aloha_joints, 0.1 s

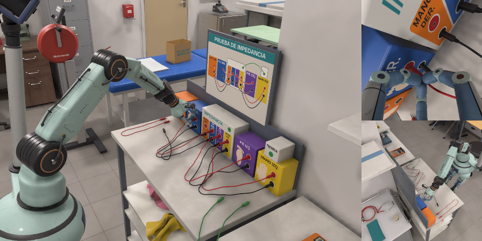R joints -23 39 82 129 -22 63, 674 223 943, 62 -1 -78, -78 -3 -62, 4, tips 0 -10 131, 9 5 134, -9 5 134. Torso joints 258. Camera -59 -963 1677, 44 77 -47, 87 -49 1
[-0.398, 0.683, 1.428, 2.249, -0.386, 1.108, 0.03, 0.000, -0.010, 0.131, 0.009, 0.005, 0.134, -0.009, 0.005, 0.134, 0.258]

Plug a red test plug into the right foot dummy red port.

[-0.390, 0.710, 1.382, 2.271, -0.386, 1.078, 0.00, 0.000, -0.009, 0.131, 0.001, 0.001, 0.129, -0.001, 0.001, 0.128, 0.258]
